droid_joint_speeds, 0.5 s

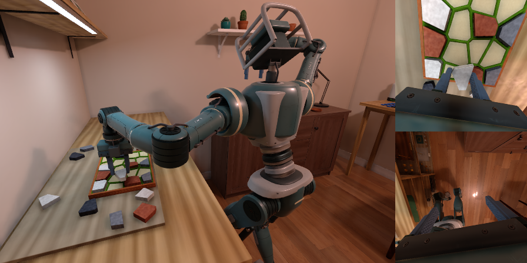R joints -12 137 46 102 -38 100 -138, 340 -241 360, 0 0 -100, 0 -100 0, 110. L joints 93 123 -89 110 -90 94 -31, 185 586 77, -1 0 -100, -32 -95 0, 43. Torso joints 349. Base. Camera -488 663 462, 80 -49 -36, -53 -85 -1

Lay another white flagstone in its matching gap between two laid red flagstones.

[0.00, 0.01, 0.00, -0.01, 0.00, 0.01, 0.00, 0.00, -0.03, -0.24, -0.03, 0.15, 0.01, -0.06, 0.09, 0.68, -0.005, 0.000, 0.000, 0.000]
